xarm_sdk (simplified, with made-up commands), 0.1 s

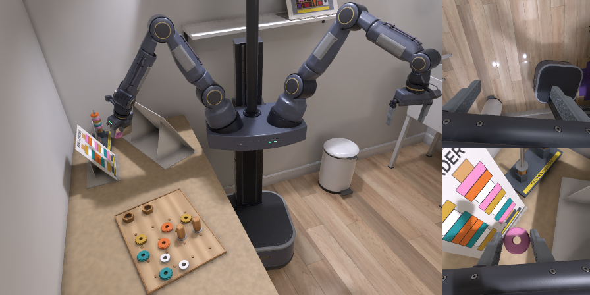R 72 -641 991, -29 -40 -87, -81 59 0, 43. L 388 498 1120, 0 0 -100, 0 -100 0, 110. Base. Camera 1331 -228 1730, -82 4 -57, 8 100 -5
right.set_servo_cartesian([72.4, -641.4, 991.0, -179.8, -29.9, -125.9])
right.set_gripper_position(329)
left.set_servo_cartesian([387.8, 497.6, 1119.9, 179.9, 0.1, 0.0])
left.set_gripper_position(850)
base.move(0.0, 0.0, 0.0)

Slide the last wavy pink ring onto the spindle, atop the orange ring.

right.set_servo_cartesian([28.3, -670.6, 1002.6, -180.2, -30.3, -128.8])
right.set_gripper_position(252)
left.set_servo_cartesian([387.8, 497.9, 1119.8, 179.9, 0.1, 0.0])
